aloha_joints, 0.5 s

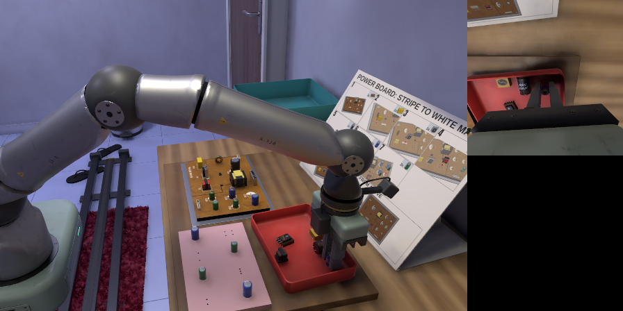R joints 25 48 11 62 -9 70 -20, 660 -221 45, 0 0 -100, 9 -100 0, 15. Torso joints 341. Base. Camera 381 -693 561, 17 85 -49, 98 -21 -1
[0.440, 0.846, 0.191, 1.085, -0.151, 1.225, -0.346, 0.14, 0.341, 0.000, 0.000, 0.000]

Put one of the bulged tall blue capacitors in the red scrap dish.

[0.440, 0.845, 0.191, 1.084, -0.151, 1.227, -0.346, 0.25, 0.341, 0.000, 0.000, 0.000]
